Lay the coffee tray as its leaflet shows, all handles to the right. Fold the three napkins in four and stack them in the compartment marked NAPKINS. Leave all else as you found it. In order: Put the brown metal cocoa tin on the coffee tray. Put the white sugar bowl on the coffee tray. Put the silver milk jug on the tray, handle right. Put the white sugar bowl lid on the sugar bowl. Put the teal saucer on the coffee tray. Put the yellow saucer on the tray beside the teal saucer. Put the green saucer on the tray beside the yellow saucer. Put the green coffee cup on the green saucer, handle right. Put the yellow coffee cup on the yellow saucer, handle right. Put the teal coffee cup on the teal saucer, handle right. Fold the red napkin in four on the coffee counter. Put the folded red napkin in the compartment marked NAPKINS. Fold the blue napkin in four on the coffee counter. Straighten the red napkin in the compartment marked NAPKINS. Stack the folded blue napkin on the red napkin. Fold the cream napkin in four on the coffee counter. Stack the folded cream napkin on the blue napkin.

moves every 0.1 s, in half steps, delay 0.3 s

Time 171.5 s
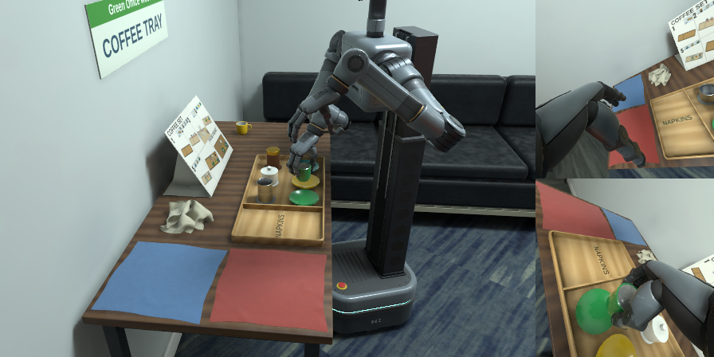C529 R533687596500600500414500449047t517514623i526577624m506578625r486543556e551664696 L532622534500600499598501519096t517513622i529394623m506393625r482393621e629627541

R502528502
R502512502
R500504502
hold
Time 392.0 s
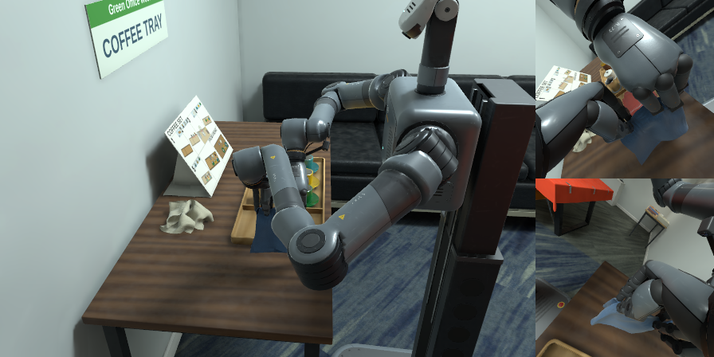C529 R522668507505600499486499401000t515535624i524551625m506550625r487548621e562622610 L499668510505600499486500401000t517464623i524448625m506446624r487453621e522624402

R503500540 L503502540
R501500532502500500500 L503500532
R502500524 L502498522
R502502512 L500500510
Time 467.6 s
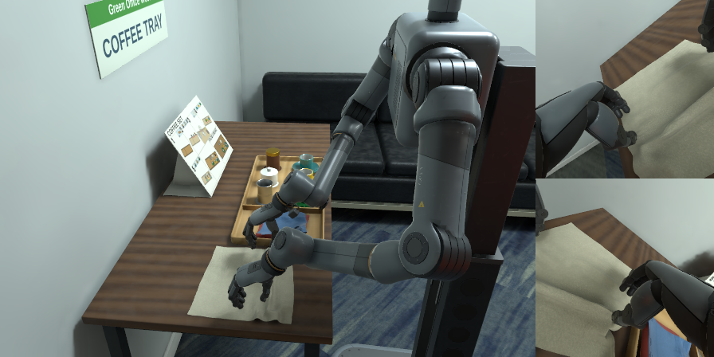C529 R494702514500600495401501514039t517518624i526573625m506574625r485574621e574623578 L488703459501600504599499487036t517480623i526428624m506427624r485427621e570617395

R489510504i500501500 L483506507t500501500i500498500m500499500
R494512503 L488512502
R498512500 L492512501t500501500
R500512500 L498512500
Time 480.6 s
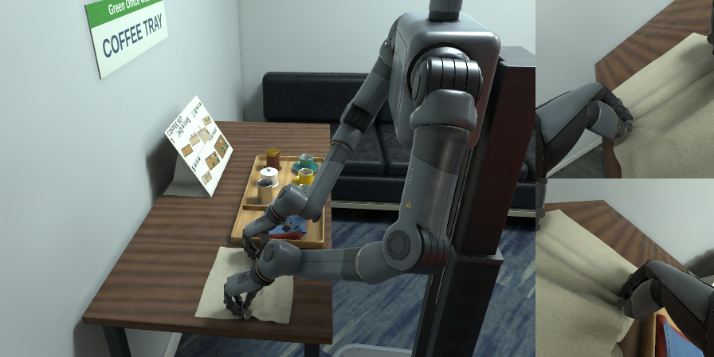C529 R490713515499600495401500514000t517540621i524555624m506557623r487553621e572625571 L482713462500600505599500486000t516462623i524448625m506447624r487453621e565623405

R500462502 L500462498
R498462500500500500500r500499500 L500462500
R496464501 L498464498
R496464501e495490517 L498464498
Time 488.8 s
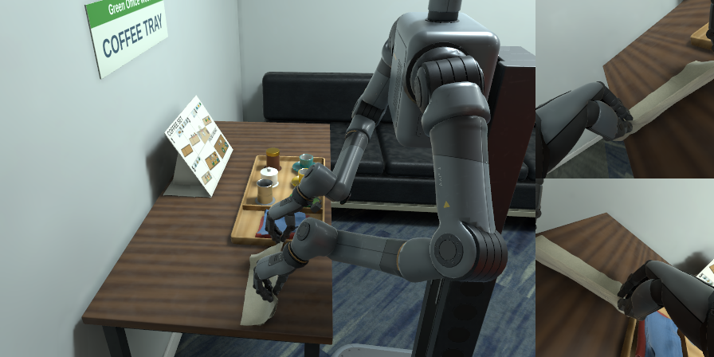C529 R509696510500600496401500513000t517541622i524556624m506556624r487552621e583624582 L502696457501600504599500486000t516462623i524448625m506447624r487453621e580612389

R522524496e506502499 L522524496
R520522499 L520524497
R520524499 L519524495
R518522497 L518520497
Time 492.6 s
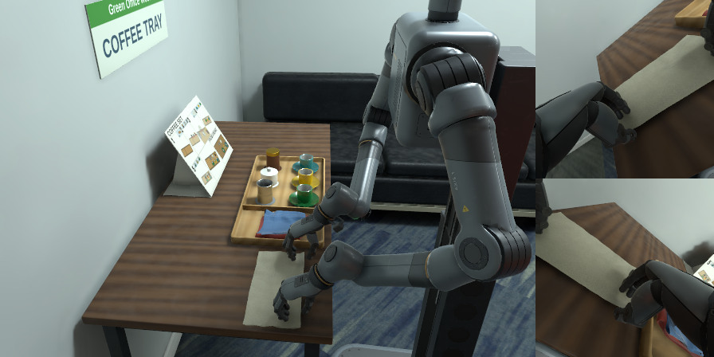C529 R524710508500600496401500513030t516523623i526570625m506570625r485570621e591627579 L517710454500600504599500486030t517477624i526430625m506430625r485430621e592615393

R504476499 L502474502
R504466499 L500462502
R504460497e499494516 L498456500500502500500
R501464496500492500500 L490462500500512498500
R499474494500482500500 L482474501500524498500
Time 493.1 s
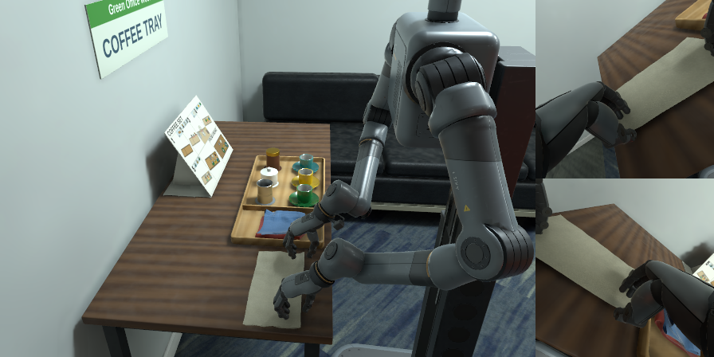C529 R524707508500600496401500513030t516523623i526570625m506570625r485570621e591627580 L517708454500600504599500486030t517477624i526430625m506430625r485430621e592614392

R497482492500474500500 L478484502500532500500
R497486494500470500500 L476488502500534500500
R497486494498468500500 L474488500500534500500
R497488494498468500500 L474488500500534500500
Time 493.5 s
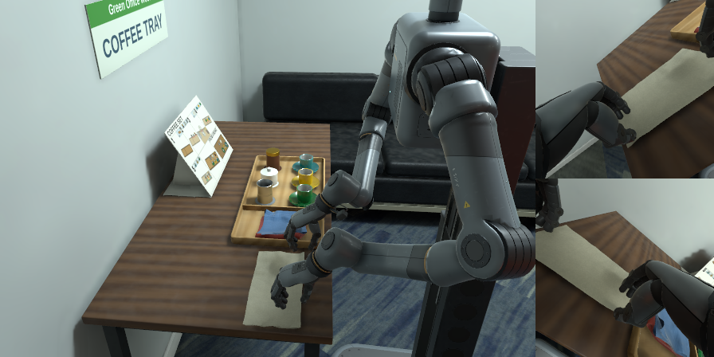C529 R525700507500600496400500507030t516523623i526570625m506570625r485570621e590625584 L515700455501600504597500477030t517477624i526430625m506430625r485430621e588609386

R497488492500468500500e470478524 L474488500500534500500
R497490492500470500500e467476522 L472490501500534500500
R497490492500470500500 L471490499500534500500
R497490494500472500500 L473490498502532500500
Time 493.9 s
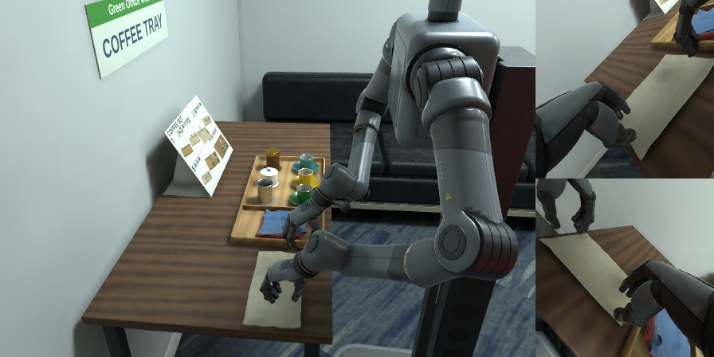C529 R524697506500600495401500483030t516523623i526570625m506570625r485570621e586621589 L510697455502600503588500453030t517477624i526430625m506430625r485430621e576603381

R497492494500478500500 L480492501502524498500
R499494496500484500500 L486492500500518498500
L492496499
R500498500
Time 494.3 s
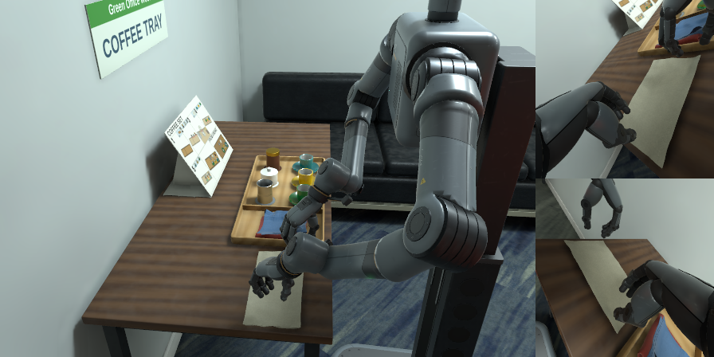C529 R524695504501600496408500461030t516523623i526570625m506570625r485570621e580616593 L503695455503600503573500432030t517477624i526430625m506430625r485430621e562595379

hold
L500498500
hold
hold
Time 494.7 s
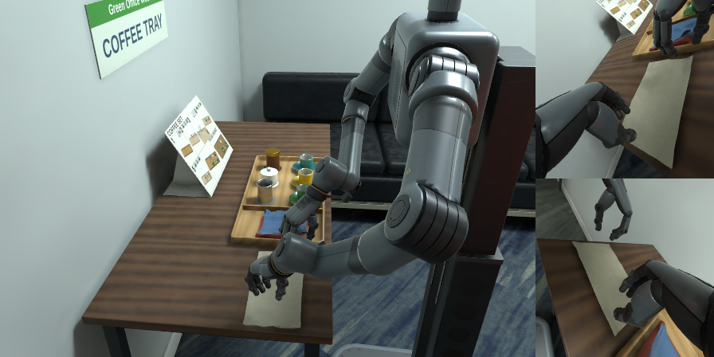C529 R523694504502600496411500454030t516523623i526570625m506570625r485570621e578615594 L501694455504600503567499426030t517477624i526430625m506430625r485430621e556591379

hold
R500498500
Re495504505 L502498500e495498495
Re493510509 Le495500493
Re495514509 Le497504492
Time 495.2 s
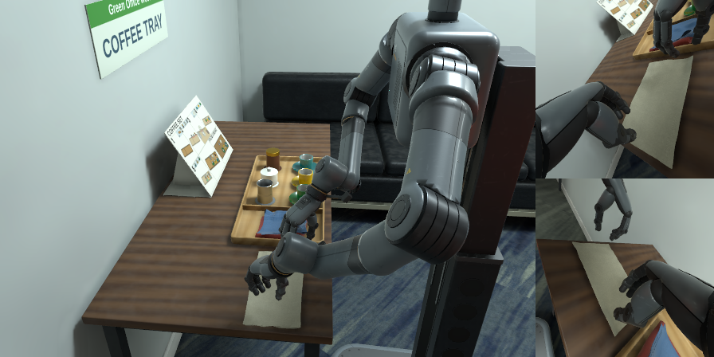C529 R523694504502600496411500455030t516523623i526570625m506570625r485570621e578615594 L501694455504600503567499426030t517477624i526430625m506430625r485430621e556591379

Re495516509 Le497504492
Re496518511 Le494504491
Re494522511 L500498500e496504490
Re494524511 Le496506490
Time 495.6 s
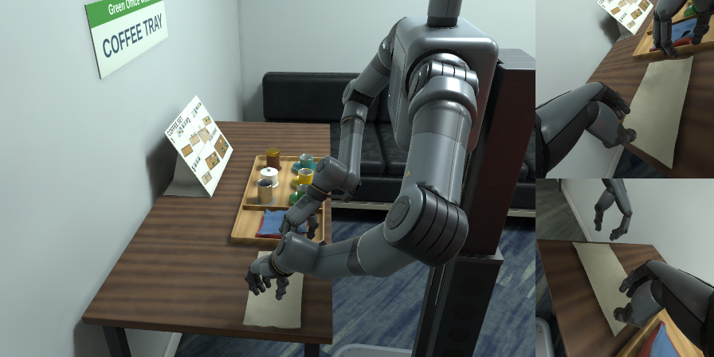C529 R523694504502600496411500455030t516523623i526570625m506570625r485570621e577616596 L501694455504600503567500426030t517477624i526430625m506430625r485430621e555592378

Re494524511 Le496506490
Re494524511 Le496504490
Re492524512 Le497504492
Re492524512 Le497504492
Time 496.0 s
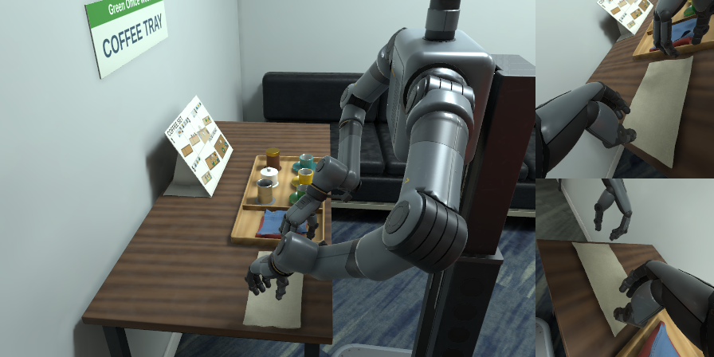C529 R523694504501600496411499455030t516523623i526570625m506570625r485570621e576621598 L501694455504600503567500426030t517477624i526430625m506430625r485430621e555593376

Re493526509 Le499504494
Re493526509 L502500500e499506494
Re493526509 Le499506494
Re493526509 L500500500e499506496
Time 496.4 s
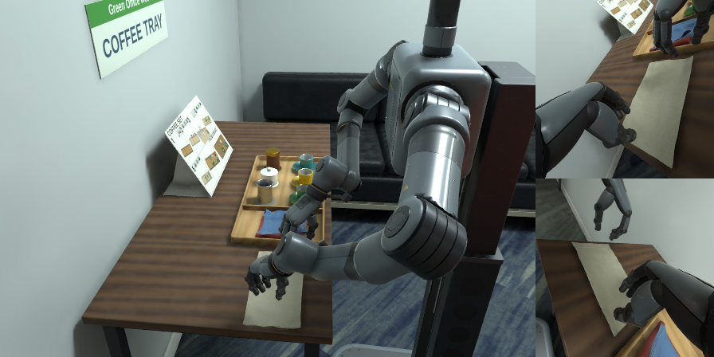C529 R523694504501600496411500455030t516523623i526570625m506570625r485570621e574627600 L501694455504600503567500426030t517477624i526430625m506430625r485430621e554594374

R500500500e491524508 Le501504496
Re491524508 L500500500e502504498
Re491524508 Le502506498
Re493520505 Le502504498
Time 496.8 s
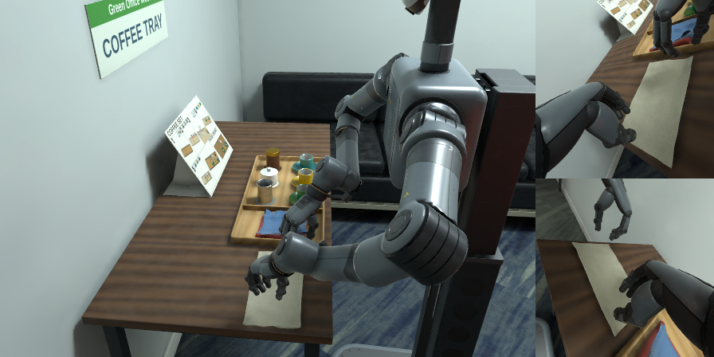C529 R523694504502600496411500455030t516523623i526570625m506570625r485570621e573633602 L501694455504600503567500426030t517477624i526430625m506430625r485430621e554595373

R500500500e495514505 L500500500e502504500
R500500500500498500500e496510503 L500502500
R500502500
hold
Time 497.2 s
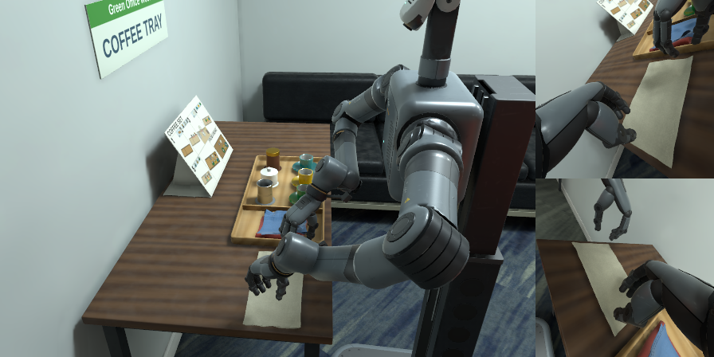C529 R523694504502600496411500455030t516523623i526570625m506570625r485570621e571638603 L501694455504600503567500426030t517477624i526430625m506430625r485430621e555596372

hold
hold
R501502496500494500500t500497500i500503500m500503500r500504500 L496502503500506500500t500502500i500499500m500498500r500498500
R501502492500486500500t500492500i501508500m500508500r499508500 L493502507500514500500t500507500i501493500m500493500r499493500
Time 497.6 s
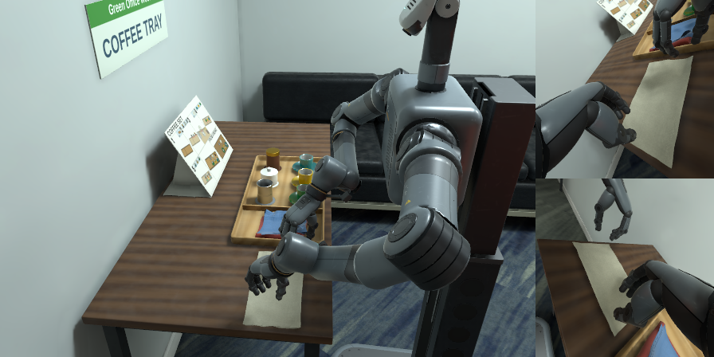C529 R523694504502600496411500454030t516523623i526570625m506570625r485570621e570639604 L501694455504600503567500426030t517477624i526430625m506430625r485430621e555597372

R498502488500480500500 L490502510500520500500t500508500m500492500r499492500
R496502487500476500500 L486502513500524500500
R497502484500472498500 L484502515500528500500
R499502484500470498500 L484502515500530500500
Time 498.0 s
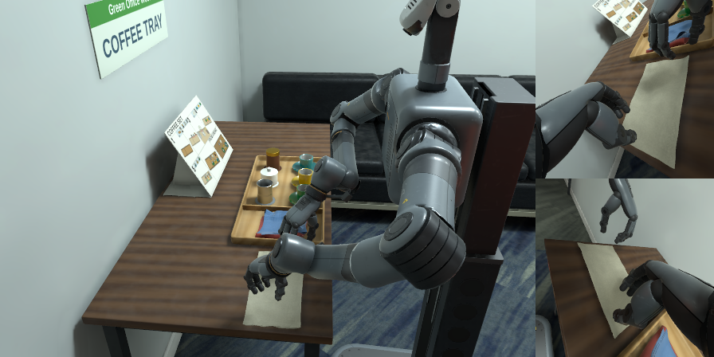C529 R523694503502600496415500448040t516519624i526575625m506575625r485575621e570638604 L500694456504600503562500422038t517480624i526426625m506426625r485425621e553597373

R499502484500470500500 L484502515500530500500
R497502484500470500500 L486502515500530500500
R497504482498470500500 L489502516500530500500
R499504482498470500500 L489502516500530500500e454484530
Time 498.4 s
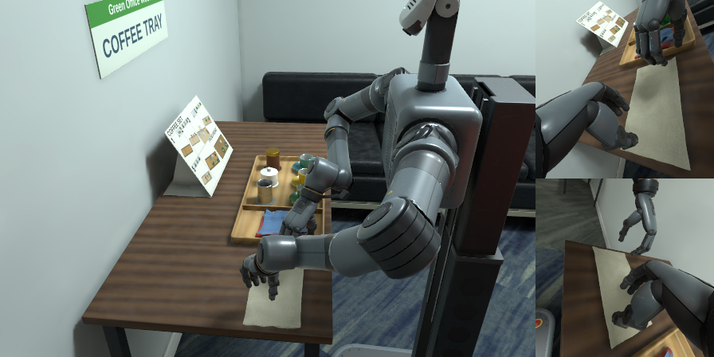C529 R523694499503600497428500431046t516516623i526578625m506578625r485578621e564634604 L497695459504600502544500410046t517485624i526423625m506422625r485421621e546595376

R499502482500470500500 L491504518500530500500
R499504480500470500500 L494504521500530500500
R496508474500470500500 L498508535500528498500
R495510468500470500500 L500512549500526500500
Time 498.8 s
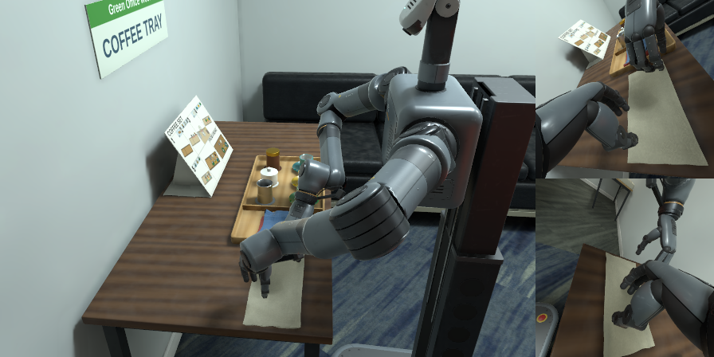C529 R522695495503600497446500416046t516516623i526578625m506578625r485578621e558630602 L494695463504600501523500403046t517485624i526423625m506422625r485421621e536591381

R493514459500470498500 L505516554500526500500
R490520453500470498500e440476447 L509518555500524500500e460524539
R490526455500472500500 L511526551500522500500
R492532463500476500500 L509534541500518500500
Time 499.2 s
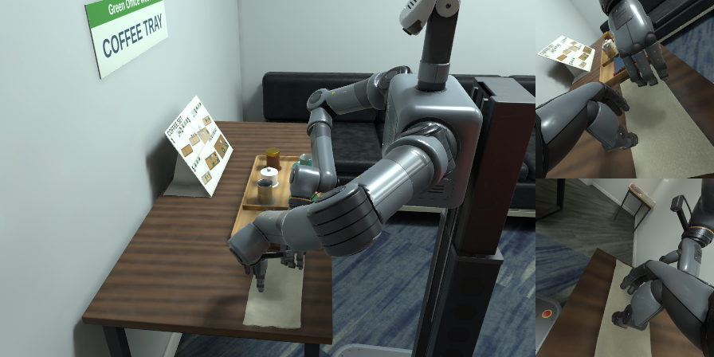C529 R522697489504600498467500406046t516516623i526578625m506578625r485578621e549625598 L493698471504600500502500400046t517485624i526423625m506422625r485421621e529594387

R496540476500486500500 L506542525500510500500
R498544488 L504544511
R501538496 L503536504
R502528500 L500526502
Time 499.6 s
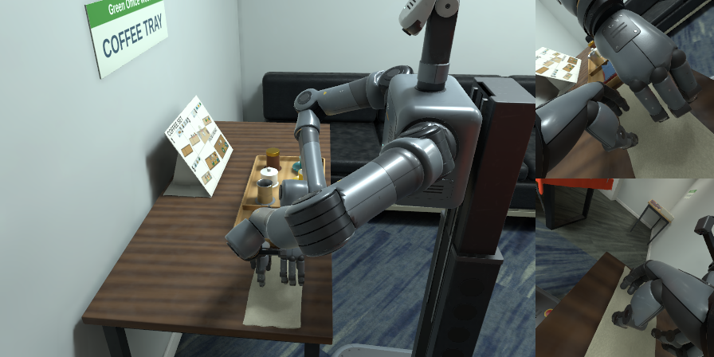C529 R519704480505600500486500401046t516516623i526578625m506578625r485578621e537621586 L495704481505600499487500401046t517485624i526423625m506422625r485421621e521601395

R500516500 L500514500
hold
hold
hold
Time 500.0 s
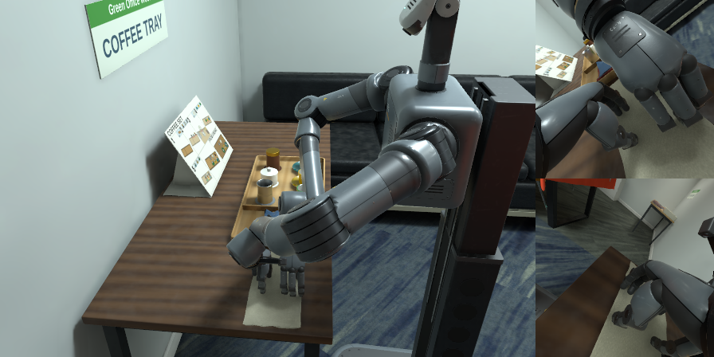C529 R519711479505600500486500401046t516516623i526578625m506578625r485578621e537625582 L496711482504600499486500401046t517485624i526423625m506422625r485421621e519606398

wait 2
R500502502 L500504500
R500506500 L500506500
R502506500 L502506500
R502506500 L502506500
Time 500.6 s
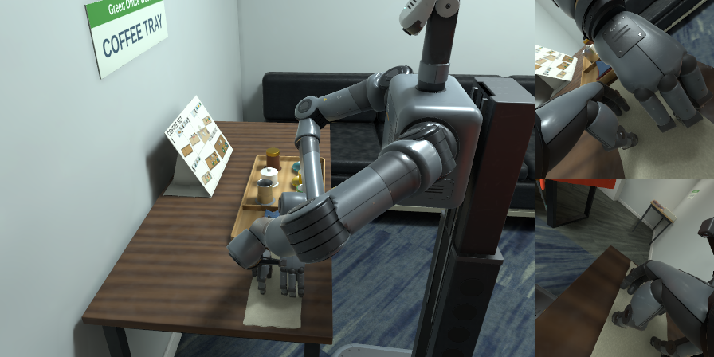C529 R519711479505600499486500401046t516516623i526578625m506578625r485578621e537626582 L495712482504600499486500401046t517485624i526423625m506422625r485421621e519607398

R500506500 L500506500
R500506500 L500506500
R500506502 L500508500
R500506502
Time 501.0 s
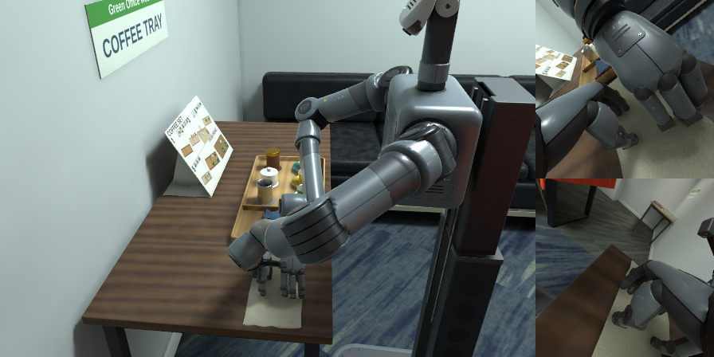C529 R519713479505600500486500401046t516516623i526578625m506578625r485578621e538627582 L496713482504600499486500401046t517485624i526423625m506422625r485421621e519608399

hold
L500508498
Rt501500500 Lt500499499
hold
Rm500501501 Lm500498501
Li500499500
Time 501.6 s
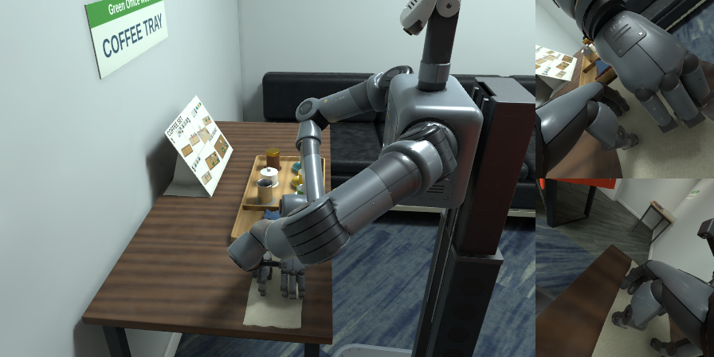C529 R519713479504600499486500401046t517515623i526578625m506578624r485578621e538627582 L496713483504600500486500401046t517485624i526423625m506423624r485421621e519608399

Rt500503500i500497500m500498501r500497500 Lt500497501i500504500m500501501r500502500
Rt500505500i500495500m500496500r500495500 Lt500495501i499506500m500504501r500505500
Rm500495500r500495500
Rt500504500i500495500m500495500r500495500 Lt500495500i499507500m500505501r500505500
Rt500504500i500495500m500496500r500495500 L499506496t500494499i499507499m500505500r500504500
Rt500504500i500495500m500496500r500495500 Li499507499m500505500r500504500
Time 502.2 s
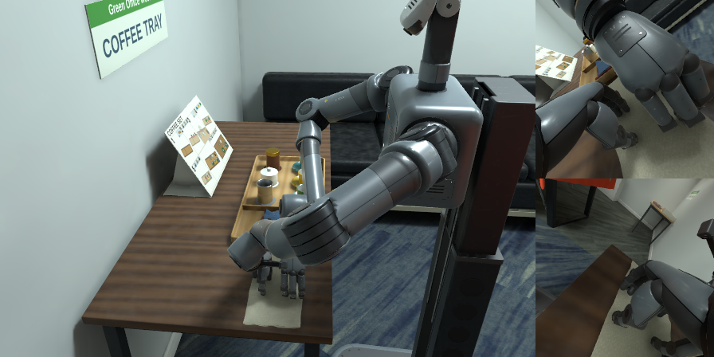C529 R520713479504600499486499401041t517518623i526575625m506575624r485574621e538627582 L496713483504600500486501401040t517483624i526427625m506425624r485425621e519608399

R498506500t500504500i500495500m500496500r500495500 L499508496t500495500i499506500m500505500r500504500
Rt500505500i500495500m500496501r500495500 Lm500505500r500504500
Rt500505500i500495500m500496501r500495500 Lt500496500i500504500r500504500
Rt500505500i500495500m500496500r500494500 Lt500495500i499506500m500504501r500504500
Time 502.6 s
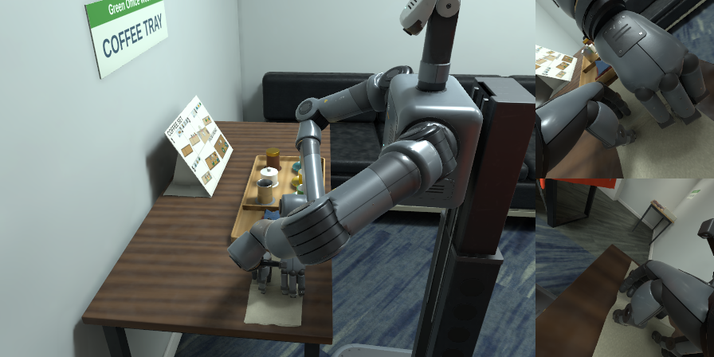C529 R520713479505600499486500401033t516520624i526569625m506570624r486568621e538627582 L496713483504600500486500401028t517477623i525435624m506430624r485430621e519608399

Rt500505500i500495500m500495500r500494500 Lt500494500i499506500m500504501r500504500
Rt500506500i500495500m500496500r501494500 Li499506500m500504501r500504500
R500506502t500506500i500495500m500496500r501494500 Lt500494500i499507500m500505500r500504500
Rt501507500i499495500m500496500r501494500 Lt500494500i499507500m500505500r500504500
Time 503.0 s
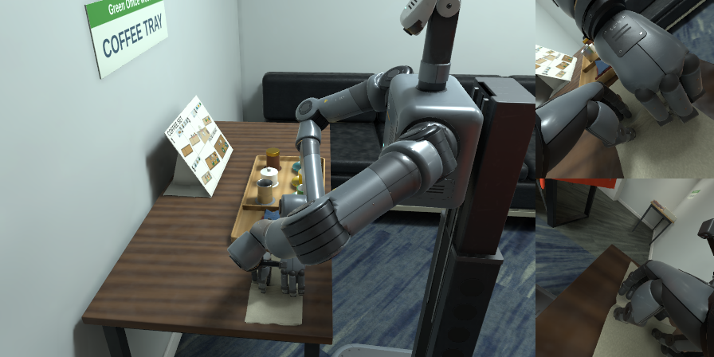C529 R519713479504600499486500401024t516524624i525563625m506565624r486562621e538627581 L496713482504600500486500401019t517474624i525441625m506435624r486435621e519608399

Rt501507500i499494500m500496501r501494500 Lt500494499i499508498m500505500r500504500
Rt501507500i499494500m500496501r501494499 Lt500493499m500505500r500504500
Rt500508499i499494499m500495500r501494499 L500506498t500498499m500505500r500504500
R500506502t500508499i499494499m500494500 Lt500496499i500502499m500501500r501507500
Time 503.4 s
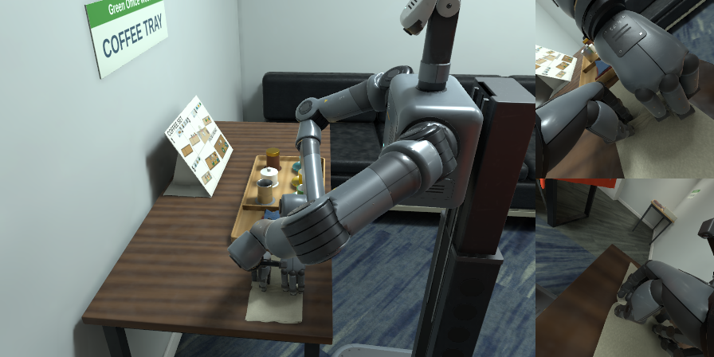C529 R519713479504600500486500401013t516529624i524557625m506560624r487555622e538627582 L496713483504600500486500401008t517468624i524448625m506440625r486440621e519608399

Rt501504499m500499499r500498500 L499508496t500491498i500504499m500501499r501510500
Rt501508498m500498499r500498500 Lt501486497i500506498m500501499
Rt502513496i500495498m500496498 Lm500502499
Rt502515496i499494498
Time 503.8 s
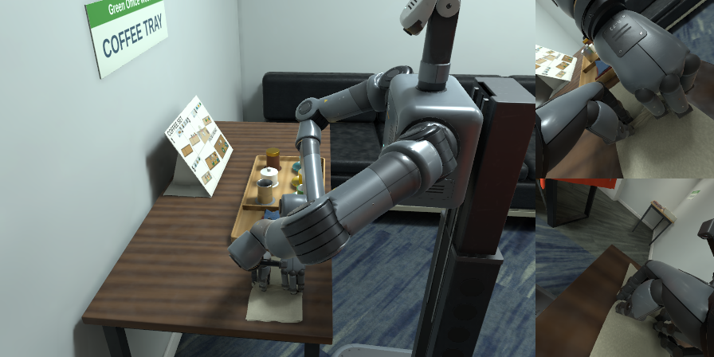C529 R519713479504600499487500401005t516533625i524551625m506557625r487549621e538627582 L496713483504600500486500401004t517469624i523453624m506443624r487446621e519608399

L500506500
R500506502 Lm500501500
hold
hold
